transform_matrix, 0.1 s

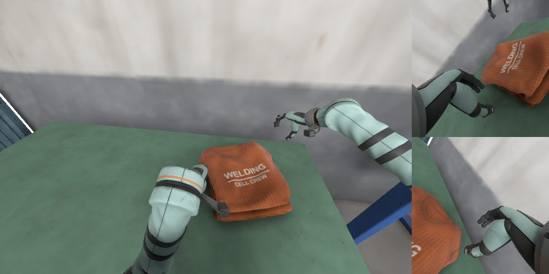R 646 -251 243, 24 14 -96, 86 43 28, 55, tips 13 6 105, 18 73 105, 4 73 105. L 401 39 210, 14 -1 -99, -99 9 -14, 40, tips 12 -13 104, 18 -65 105, 3 -66 106. Base. Head 4 32. Camera 140 5 599, 78 6 -62, 7 -100 -1
right matrix: -0.455 0.859 0.235 0.646 0.890 0.432 0.145 -0.251 0.023 0.275 -0.961 0.243; gripper: 0.055; thumb: 0.013 0.006 0.105; index: 0.018 0.073 0.105; middle: 0.004 0.073 0.105
left matrix: -0.090 -0.986 0.137 0.401 -0.996 0.089 -0.010 0.039 -0.002 -0.138 -0.990 0.210; gripper: 0.040; thumb: 0.012 -0.013 0.104; index: 0.018 -0.065 0.105; middle: 0.003 -0.066 0.106
base: 0.000 0.000 0.000
head: 0.071 0.557

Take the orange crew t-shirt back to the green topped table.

right matrix: -0.367 0.906 0.213 0.658 0.930 0.352 0.105 -0.229 0.020 0.237 -0.971 0.254; thumb: 0.013 0.005 0.105
left matrix: -0.090 -0.986 0.137 0.401 -0.996 0.089 -0.011 0.039 -0.002 -0.138 -0.990 0.210; index: 0.018 -0.066 0.105; middle: 0.003 -0.065 0.105
head: 0.073 0.559
